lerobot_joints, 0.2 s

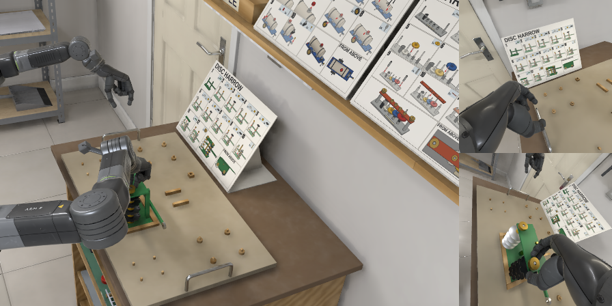R joints 121 39 -109 112 -91 47 -150, 481 -54 150, 0 0 -100, 68 73 0, 32, tips 14 23 124, 24 71 125, 7 70 125, -10 40 66, -21 39 60. L joints 93 65 -71 82 96 -62 23, 595 351 184, 0 -43 -90, -100 1 0, 22, tips 16 -21 124, 15 -73 126, 6 -43 74, -10 -40 66, -21 -39 59. Torso joints 213. Base. Camera 64 -1255 1157, 43 71 -56, 88 -46 9
{"right_j1.pos": 121.4, "right_j2.pos": 38.7, "right_j3.pos": -109.0, "right_j4.pos": 111.7, "right_j5.pos": -91.1, "right_j6.pos": 46.7, "right_j7.pos": -150.4, "right_grip.pos": 34, "right_thumb_x.pos": 14.5, "right_thumb_y.pos": 23.0, "right_thumb_z.pos": 124.2, "right_index_x.pos": 23.9, "right_index_y.pos": 70.5, "right_index_z.pos": 125.2, "right_middle_x.pos": 6.6, "right_middle_y.pos": 70.4, "right_middle_z.pos": 125.0, "right_ring_x.pos": -9.7, "right_ring_y.pos": 40.1, "right_ring_z.pos": 65.8, "right_little_x.pos": -21.3, "right_little_y.pos": 38.7, "right_little_z.pos": 59.8, "left_j1.pos": 92.6, "left_j2.pos": 64.7, "left_j3.pos": -71.1, "left_j4.pos": 82.1, "left_j5.pos": 96.3, "left_j6.pos": -61.6, "left_j7.pos": 23.4, "left_grip.pos": 23, "left_thumb_x.pos": 15.6, "left_thumb_y.pos": -21.3, "left_thumb_z.pos": 124.4, "left_index_x.pos": 15.3, "left_index_y.pos": -73.3, "left_index_z.pos": 125.9, "left_middle_x.pos": 6.0, "left_middle_y.pos": -43.5, "left_middle_z.pos": 73.9, "left_ring_x.pos": -9.6, "left_ring_y.pos": -40.1, "left_ring_z.pos": 65.6, "left_little_x.pos": -21.2, "left_little_y.pos": -38.8, "left_little_z.pos": 59.4, "t1.pos": 212.6, "forward.pos": 0.0, "left.pos": 0.0, "turn_left.pos": 0.0}

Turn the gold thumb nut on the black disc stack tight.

{"right_j1.pos": 121.3, "right_j2.pos": 38.5, "right_j3.pos": -108.9, "right_j4.pos": 111.3, "right_j5.pos": -90.9, "right_j6.pos": 46.8, "right_j7.pos": -150.5, "right_grip.pos": 26, "right_thumb_x.pos": 15.5, "right_thumb_y.pos": 28.0, "right_thumb_z.pos": 124.2, "right_index_x.pos": 23.9, "right_index_y.pos": 65.5, "right_index_z.pos": 125.2, "right_middle_x.pos": 6.6, "right_middle_y.pos": 65.4, "right_middle_z.pos": 125.0, "right_ring_x.pos": -9.8, "right_ring_y.pos": 40.2, "right_ring_z.pos": 65.2, "right_little_x.pos": -21.1, "right_little_y.pos": 38.6, "right_little_z.pos": 59.8, "left_j1.pos": 92.5, "left_j2.pos": 64.6, "left_j3.pos": -71.1, "left_j4.pos": 82.1, "left_j5.pos": 96.3, "left_j6.pos": -61.6, "left_j7.pos": 23.4, "left_grip.pos": 23, "left_thumb_x.pos": 15.8, "left_thumb_y.pos": -21.8, "left_thumb_z.pos": 124.4, "left_index_x.pos": 15.3, "left_index_y.pos": -72.9, "left_index_z.pos": 125.9, "left_middle_x.pos": 5.8, "left_middle_y.pos": -43.9, "left_middle_z.pos": 74.0, "left_ring_x.pos": -9.6, "left_ring_y.pos": -40.1, "left_ring_z.pos": 65.1, "left_little_x.pos": -21.0, "left_little_y.pos": -38.9, "left_little_z.pos": 59.5, "t1.pos": 212.6, "forward.pos": 0.0, "left.pos": 0.0, "turn_left.pos": 0.0}
